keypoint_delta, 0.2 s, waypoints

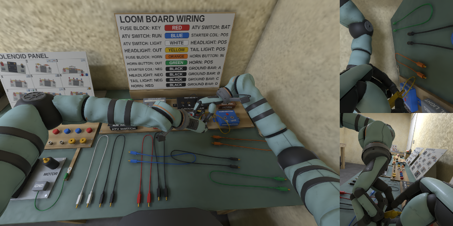R 113 405 325, -34 74 -57, -94 -23 26, 12, tips 13 22 105, 13 57 105, 5 37 62. L 111 427 321, 26 71 66, -93 0 37, 0, tips 14 -29 90, 16 -47 91, 5 -37 53. Base. Head -3 43. Camera 543, 0 75 67, 100 0 0

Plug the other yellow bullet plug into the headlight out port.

R500501500504501498496499500t500500500i500501500m500500500 L500499500505501498496501502t503482489i503515490m500500500 B499500500
